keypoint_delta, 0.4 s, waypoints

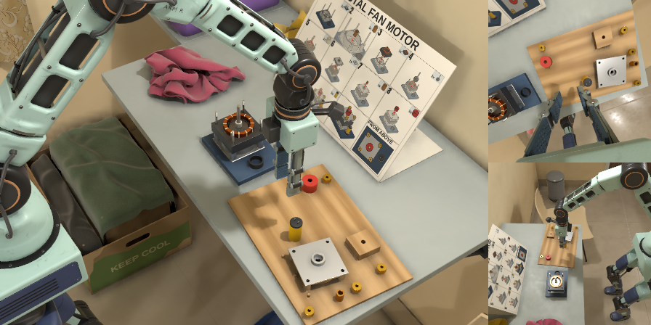R 86 958 861, 0 100 0, 41 0 -91, 39. Base. Camera 1092, 0 73 69, 100 0 0

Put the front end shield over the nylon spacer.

R557547375499500504503500496 B500500500
